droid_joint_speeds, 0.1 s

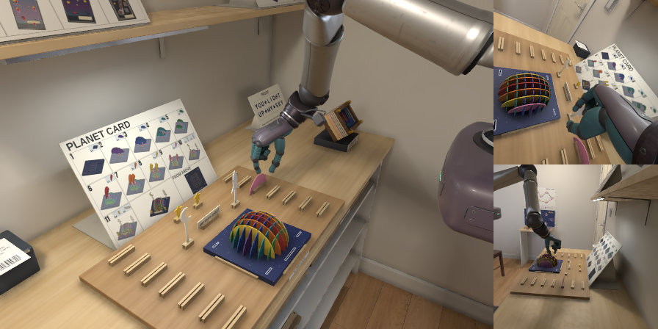R joints -6 71 -41 92 -77 -70 42, 563 -76 166, 5 6 -100, 64 76 7, 11, tips 15 29 124, 15 65 126, 7 43 73, -10 41 65, -21 39 60. Torso joints 886. Base. Camera 151 656 632, 48 -74 -48, -84 -55 1

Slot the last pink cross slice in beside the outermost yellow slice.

[0.13, 0.12, 0.09, -0.14, 0.55, 0.64, 0.58, 0.89, 0.000, 0.000, 0.000, 0.000, 0.000, 0.000, 0.000, 0.000, 0.000, 0.000, 0.000, 0.000, 0.000, 0.000, 0.000, 0.000, 0.000, 0.000, 0.00]
